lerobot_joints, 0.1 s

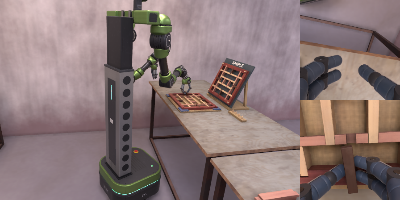R joints -29 23 78 -35 -75 -129, 618 -6 39, 4 -6 -100, -93 37 -6, 9, tips 0 -13 145, 12 12 146, -12 13 146. L joints -2 -4 132 -41 -103 -121, 440 286 145, 14 3 -99, 28 96 7, 23, tips 0 21 145, 12 -20 147, -12 -19 146. Torso joints 626. Base. Camera -869 -1398 677, 57 75 -34, 81 -59 5
{"right_j1.pos": -28.7, "right_j2.pos": 23.4, "right_j3.pos": 78.3, "right_j4.pos": -34.6, "right_j5.pos": -74.9, "right_j6.pos": -129.4, "right_grip.pos": 7, "right_thumb_x.pos": 0.0, "right_thumb_y.pos": -13.1, "right_thumb_z.pos": 145.0, "right_index_x.pos": 11.5, "right_index_y.pos": 12.3, "right_index_z.pos": 146.5, "right_middle_x.pos": -11.5, "right_middle_y.pos": 13.2, "right_middle_z.pos": 146.0, "left_j1.pos": -1.6, "left_j2.pos": -3.7, "left_j3.pos": 132.0, "left_j4.pos": -41.4, "left_j5.pos": -103.2, "left_j6.pos": -121.3, "left_grip.pos": 18, "left_thumb_x.pos": 0.0, "left_thumb_y.pos": 20.7, "left_thumb_z.pos": 145.3, "left_index_x.pos": 11.5, "left_index_y.pos": -19.7, "left_index_z.pos": 146.8, "left_middle_x.pos": -11.5, "left_middle_y.pos": -19.4, "left_middle_z.pos": 146.4, "t1.pos": 625.9, "forward.pos": 0.0, "left.pos": 0.0, "turn_left.pos": 0.0}

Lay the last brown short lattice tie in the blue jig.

{"right_j1.pos": -28.6, "right_j2.pos": 23.1, "right_j3.pos": 78.7, "right_j4.pos": -34.8, "right_j5.pos": -75.4, "right_j6.pos": -129.0, "right_grip.pos": 0, "right_thumb_x.pos": 0.0, "right_thumb_y.pos": -1.4, "right_thumb_z.pos": 140.4, "right_index_x.pos": 11.5, "right_index_y.pos": 0.7, "right_index_z.pos": 142.0, "right_middle_x.pos": -11.5, "right_middle_y.pos": 2.0, "right_middle_z.pos": 141.4, "left_j1.pos": -1.6, "left_j2.pos": -3.7, "left_j3.pos": 132.0, "left_j4.pos": -41.4, "left_j5.pos": -103.2, "left_j6.pos": -121.3, "left_grip.pos": 18, "left_thumb_x.pos": 0.0, "left_thumb_y.pos": 21.1, "left_thumb_z.pos": 145.7, "left_index_x.pos": 11.5, "left_index_y.pos": -18.9, "left_index_z.pos": 146.8, "left_middle_x.pos": -11.5, "left_middle_y.pos": -19.1, "left_middle_z.pos": 146.4, "t1.pos": 625.9, "forward.pos": -0.1, "left.pos": -0.1, "turn_left.pos": 0.0}
